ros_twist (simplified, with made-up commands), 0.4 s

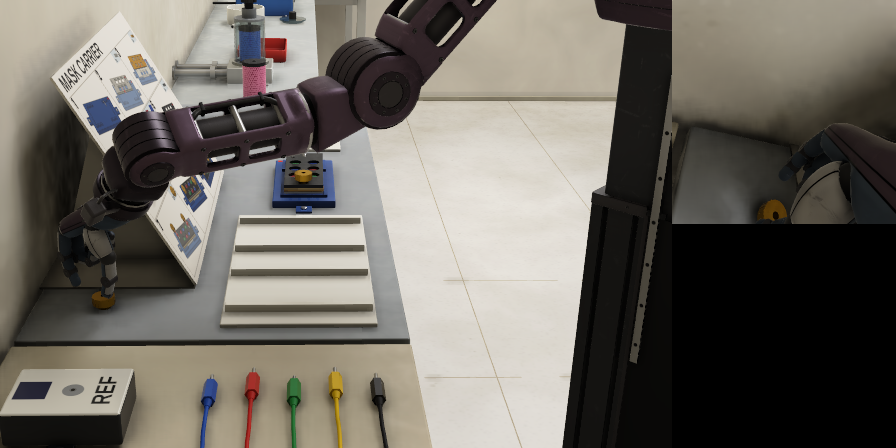R 524 -449 38, -1 0 -100, 18 -98 0, 24, tips 13 14 105, 13 64 105, 6 36 62, -8 33 56, -18 33 50. Base. Camera 1046 426 522, -67 -63 -38, -69 73 1

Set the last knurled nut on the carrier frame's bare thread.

twist: {linear: {x: -0.032, y: -0.003, z: -0.039}, angular: {x: -0.01, y: -0.02, z: 0.00}}
gripper: {position: 0.024}
thumb: {thumb_x: 0.000, thumb_y: 0.000, thumb_z: 0.000}
index: {index_x: 0.000, index_y: 0.000, index_z: 0.000}
middle: {middle_x: 0.000, middle_y: 0.000, middle_z: 0.000}
ring: {ring_x: 0.000, ring_y: 0.000, ring_z: 0.000}
little: {little_x: 0.000, little_y: 0.000, little_z: 0.000}
cmd_vel: {linear: {x: 0.000, y: 0.000}, angular: {z: 0.000}}
